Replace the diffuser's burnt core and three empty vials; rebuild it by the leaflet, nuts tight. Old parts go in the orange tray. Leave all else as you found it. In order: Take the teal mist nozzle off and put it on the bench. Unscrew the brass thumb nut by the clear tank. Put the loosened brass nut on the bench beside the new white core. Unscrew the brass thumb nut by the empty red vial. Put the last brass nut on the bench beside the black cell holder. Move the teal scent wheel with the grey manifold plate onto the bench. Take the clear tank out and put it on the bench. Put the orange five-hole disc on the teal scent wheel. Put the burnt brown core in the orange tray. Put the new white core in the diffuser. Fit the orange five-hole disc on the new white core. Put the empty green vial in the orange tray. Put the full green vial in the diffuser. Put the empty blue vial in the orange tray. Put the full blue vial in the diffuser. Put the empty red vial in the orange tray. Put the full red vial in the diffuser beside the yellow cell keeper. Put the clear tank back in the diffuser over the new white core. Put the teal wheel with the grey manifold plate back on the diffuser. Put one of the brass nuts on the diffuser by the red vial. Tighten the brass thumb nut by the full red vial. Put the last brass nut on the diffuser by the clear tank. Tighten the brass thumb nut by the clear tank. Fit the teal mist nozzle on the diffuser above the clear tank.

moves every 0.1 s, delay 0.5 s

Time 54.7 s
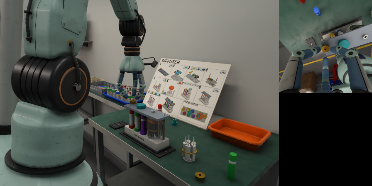C514 R495548440500600499481499402031t500476646i520512647m480512646e471428379

R502510501
R501508500
R500505500
hold
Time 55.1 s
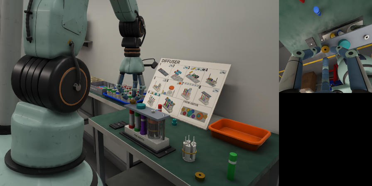C514 R495549440500600500481500402031t500476646i520512647m480512646e472428379

hold
hold
R500500500500498500500t500505500i496497500m503498500
R500500500500491500500
